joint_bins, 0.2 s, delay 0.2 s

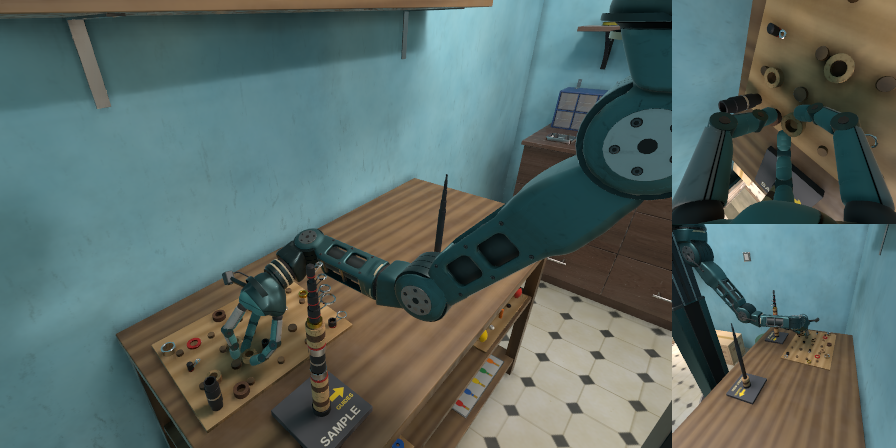R joints 3 29 61 73 -81 101, 570 159 59, 4 55 -83, -28 -79 -54, 26, tips 0 -18 150, 20 11 152, -21 12 152. Torso joints 649. Base. Camera 110 446 625, 53 -69 -49, -80 -60 -3

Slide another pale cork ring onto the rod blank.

138 123 155 126 119 148 20 128 128 128 128 128 128 128 128 128 128 128 128 128
